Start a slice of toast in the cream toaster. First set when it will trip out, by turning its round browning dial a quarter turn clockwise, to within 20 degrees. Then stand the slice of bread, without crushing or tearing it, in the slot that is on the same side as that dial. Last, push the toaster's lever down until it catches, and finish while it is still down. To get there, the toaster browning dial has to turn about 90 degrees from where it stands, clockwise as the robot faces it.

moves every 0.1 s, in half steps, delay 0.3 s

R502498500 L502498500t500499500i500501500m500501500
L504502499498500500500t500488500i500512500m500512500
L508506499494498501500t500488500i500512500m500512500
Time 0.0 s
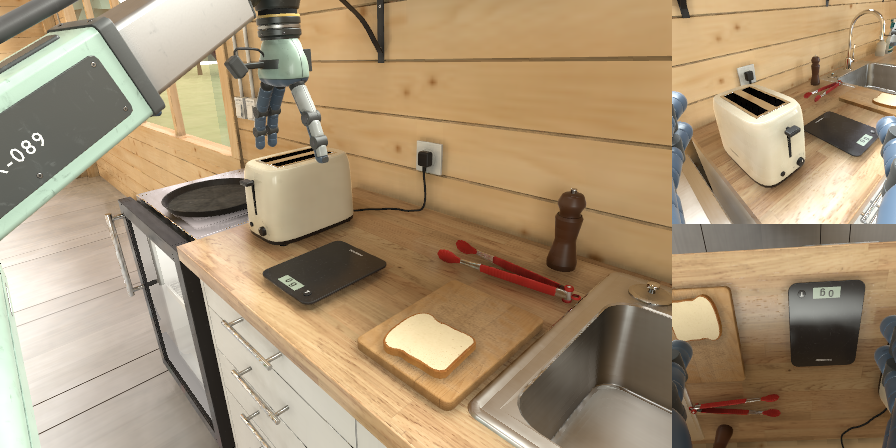C523 R483534407500600500436500577126t500425646i512574647m488574647e470484389 L389532491600507496495512401126t500575645i512426647m488426647e334529469

L518518497487496504500t500490500i500511500m500511500
L530530497479492506500t500493500i500511500m500511500
L542544495471490509500t500494500i500511500m500511500
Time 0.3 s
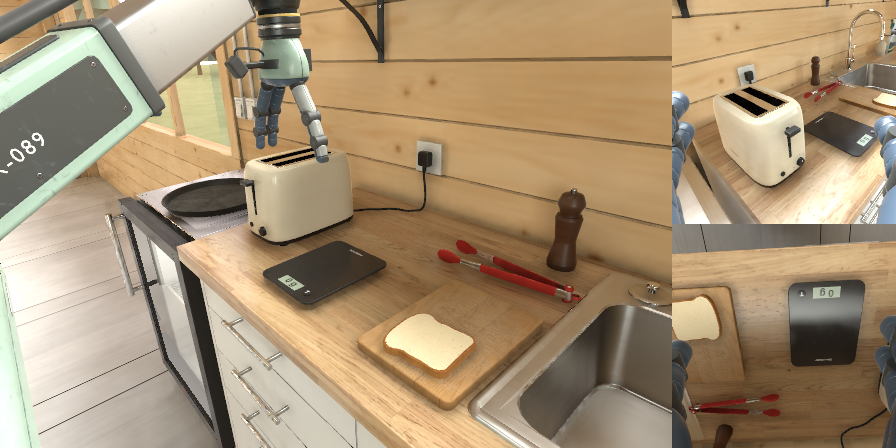C523 R483534408500600500436500577126t500425646i512574647m488574647e470484389 L389532492600507496495512401124t500571646i512430647m488430647e334529469

L552554493465488510500t500494500i500511500m500511500
L553558491461486511500t500494500i500511500m500511500
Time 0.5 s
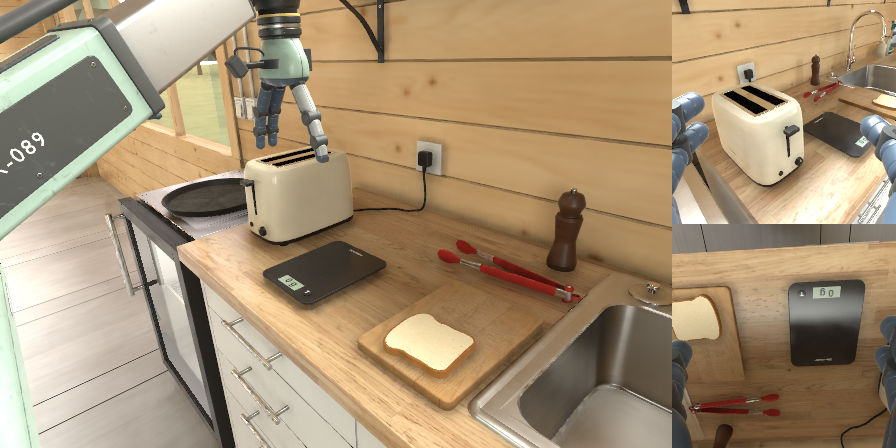C523 R483534408500600500436500577126t500425646i512574647m488574647e470484389 L390533491600507497496509400107t500563646i512439647m488439647e335529469

L555562488460486513500t500493500i500511500m500511500
L553562487460486513500t500492500i500511500m500511500
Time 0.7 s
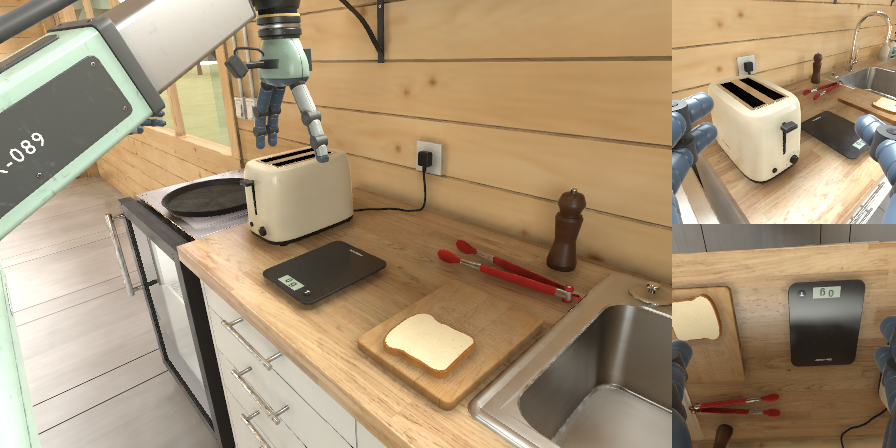C523 R483534408500600500436500577126t500425646i512574647m488574647e470484389 L393537491600509499499501400096t500559646i512446647m488446647e338532467

L553562487462484513500t500491500i500512500m500512500
L553564487462484513500t500491500i500512500m500512500
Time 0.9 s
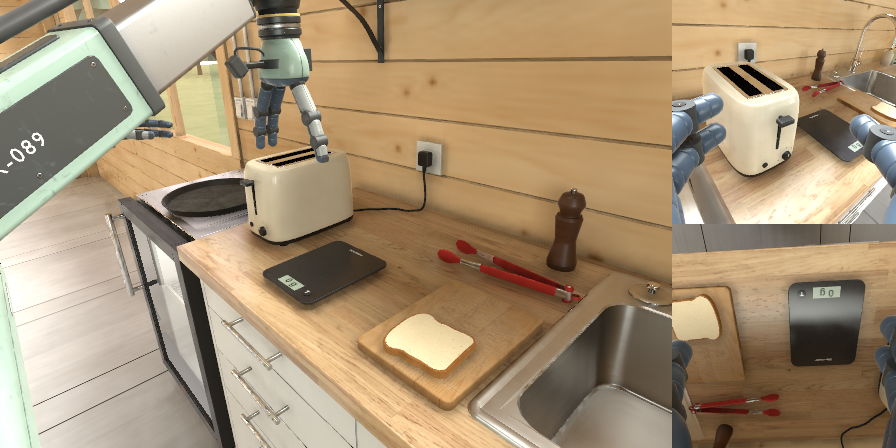C523 R483534408500600500436500577126t500425646i512574647m488574647e470484389 L398542491599513501503490401086t500555646i512452647m488452647e342534465

L554564486462482513500t500491500i500511500m500511500
L554566486462482513500t500491500i500506500m500506500
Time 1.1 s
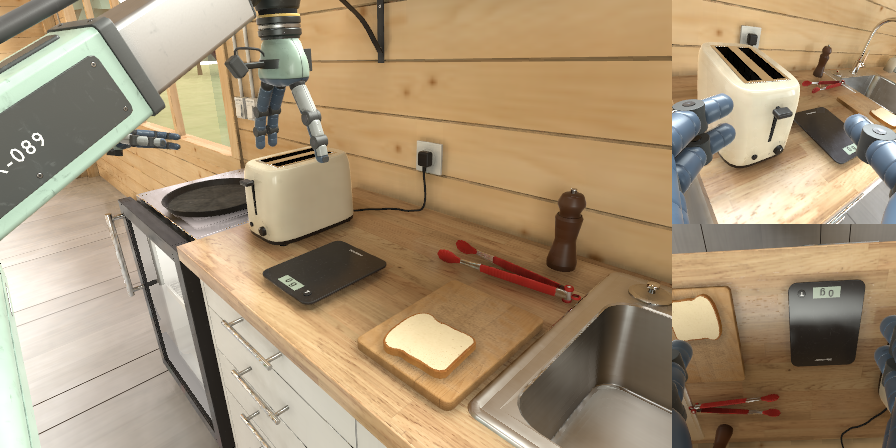C523 R483534408500600500436500577126t500425646i512574647m488574647e470484389 L403548490599516504507478403075t500551646i512459647m488459647e346537463

L554564486464482512500t500489499i500504499m500504499
R500500498 L556564484464482514500
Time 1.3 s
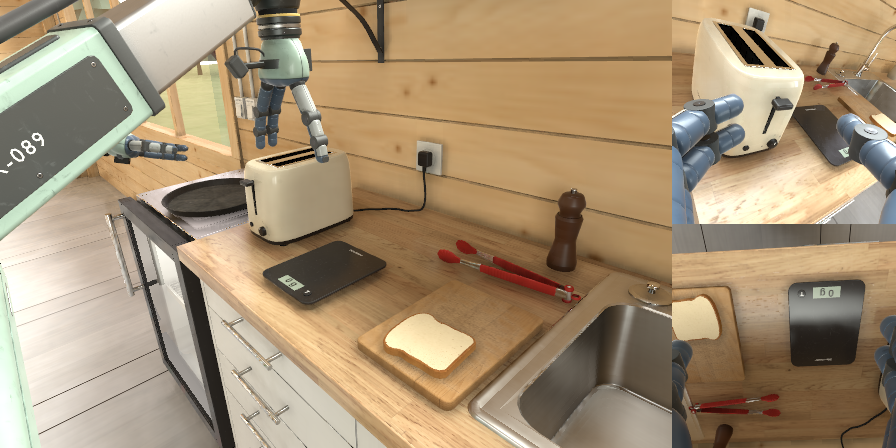C523 R483534408500600500436500577126t500425646i512574647m488574647e470484389 L407554489598520506513467407062t500545646i512466647m488466647e350539460

L556564484464482514500t500492498i500508498m500508498
L556566482466480514500t500495500i500500501m500500501
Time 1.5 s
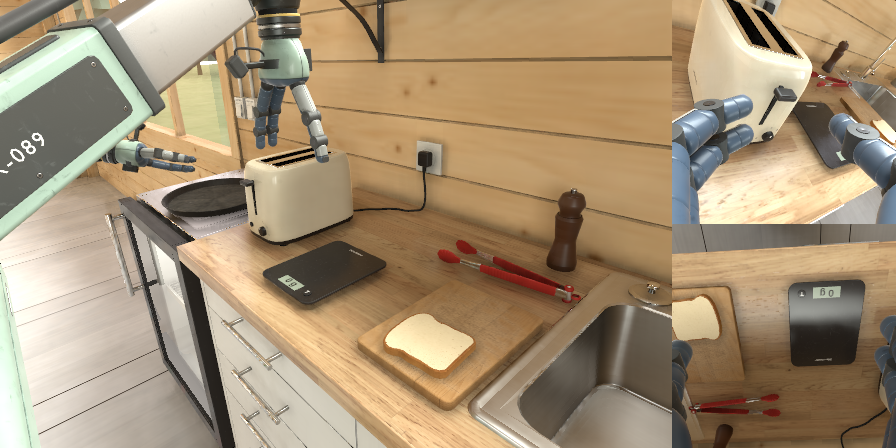C523 R483534408500600500436500577126t500425646i512574647m488574647e470484389 L412560488596525509519457412051t500540646i512471647m488471647e354542458

L554566482468478514500t500490498i500507499m500507499
L555566480468478514500t500480494i500514496m500514496
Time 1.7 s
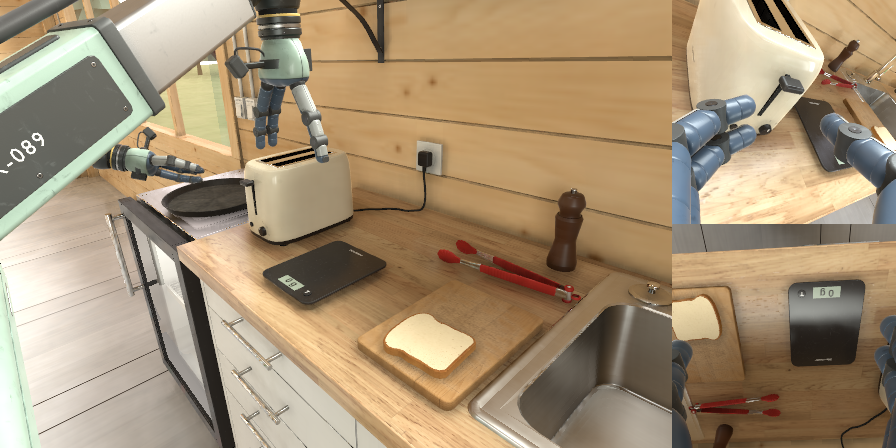C523 R483534408500600500436500577126t500425646i512574647m488574647e470484389 L417566487595529511525448418043t500533645i512473646m488473646e358544455

L555566480470478513500t500501501i500497500m500497500
L555564480470478513500
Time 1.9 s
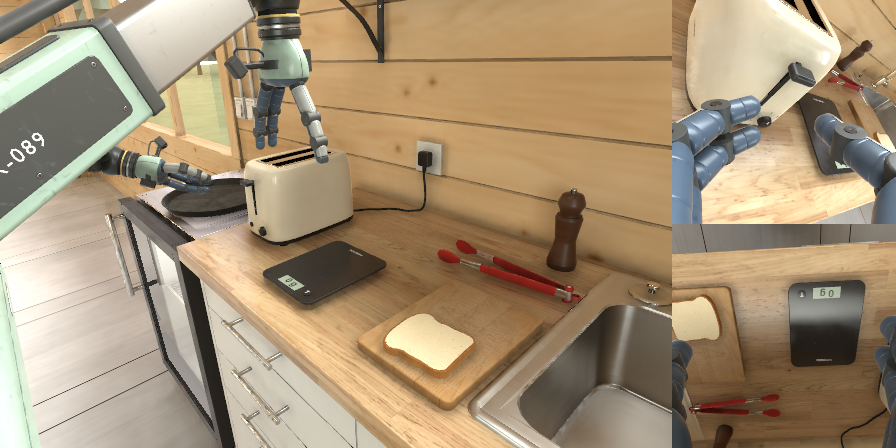C523 R483534407500600500436500577126t500425646i512574647m488574647e470484389 L421572486593535513532441426036t500530645i512476646m488476646e363547453

L555564478472476513500
L553558479476478512500
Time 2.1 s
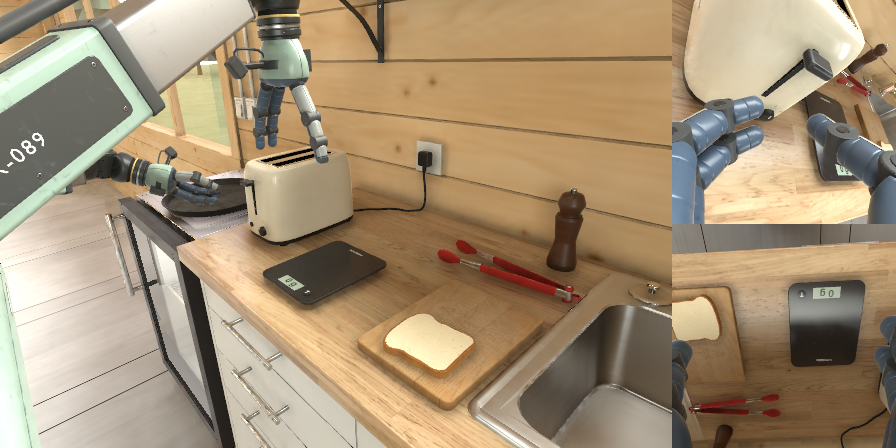C523 R483534407500600500436500577126t500425646i512574647m488574647e470484389 L426578484591540515539435434022t500521643i512481645m488481645e368549450

L547552478479480510500
L535540482485484507500
